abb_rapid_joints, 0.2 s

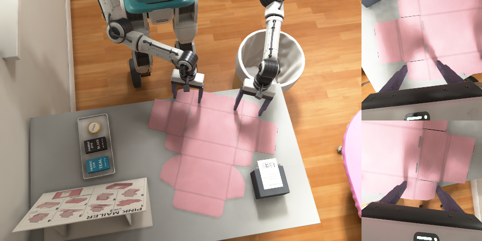R joints 47 -5 -58 64 29 -90 77, 508 37 777, 15 -1 -99, -40 -92 -6, 101. L joints 57 37 -66 59 71 -63 -5, 616 290 779, 23 -16 -96, -40 -92 6, 101. Torso joints 400. Base. Camera 1061 -127 2083, -33 8 -94, 19 98 2
T_ROB_R: MoveAbsJ [46.7,-5.1,-58.4,64.1,29.0,-90.2,77.1], vmax, fine, tool0;
T_ROB_R: g_MoveTo 100.8;
T_ROB_L: MoveAbsJ [57.3,36.8,-66.4,59.4,71.1,-63.3,-5.0], vmax, fine, tool0;
T_ROB_L: g_MoveTo 100.9;
Set_torso [400.4];
Set_base [0.0,0.0,0.0];

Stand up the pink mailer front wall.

T_ROB_R: MoveAbsJ [43.9,3.0,-57.7,74.4,31.5,-91.5,71.6], vmax, fine, tool0;
T_ROB_R: g_MoveTo 100.0;
T_ROB_L: MoveAbsJ [54.2,39.8,-67.9,73.7,65.0,-64.1,12.8], vmax, fine, tool0;
T_ROB_L: g_MoveTo 100.0;
Set_base [-0.2,0.0,0.0];
